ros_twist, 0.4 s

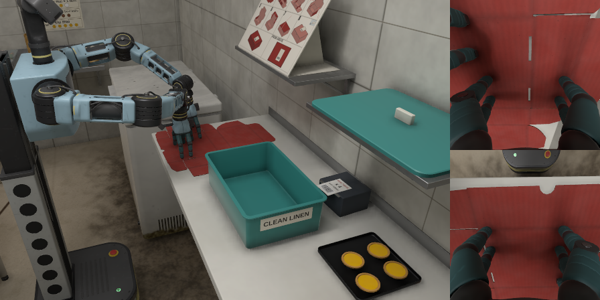R 494 -51 865, 1 0 -100, 0 100 0, 103, tips 18 -60 131, 19 60 131, -19 60 131, -19 -59 131. L 571 81 867, 12 -1 -99, 1 100 -1, 103, tips 19 61 131, 19 -59 131, -19 -59 131, -19 59 131. Base. Camera 209 -1389 1602, 29 83 -48, 94 -34 -1

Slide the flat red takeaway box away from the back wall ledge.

right_twist: {linear: {x: -0.130, y: 0.026, z: 0.001}, angular: {x: 0.01, y: 0.00, z: 0.00}}
right_gripper: {position: 0.076}
right_thumb: {thumb_x: 0.002, thumb_y: 0.020, thumb_z: 0.002}
right_index: {index_x: 0.000, index_y: -0.030, index_z: 0.003}
right_middle: {middle_x: 0.000, middle_y: -0.029, middle_z: 0.004}
right_ring: {ring_x: 0.000, ring_y: 0.028, ring_z: 0.005}
left_twist: {linear: {x: -0.130, y: 0.026, z: -0.001}, angular: {x: 0.00, y: 0.00, z: 0.00}}
left_gripper: {position: 0.070}
left_thumb: {thumb_x: -0.003, thumb_y: -0.028, thumb_z: 0.003}
left_index: {index_x: 0.000, index_y: 0.056, index_z: 0.008}
left_middle: {middle_x: 0.000, middle_y: 0.054, middle_z: 0.009}
left_ring: {ring_x: 0.000, ring_y: -0.055, ring_z: 0.009}
cmd_vel: {linear: {x: 0.000, y: 0.000}, angular: {z: 0.000}}
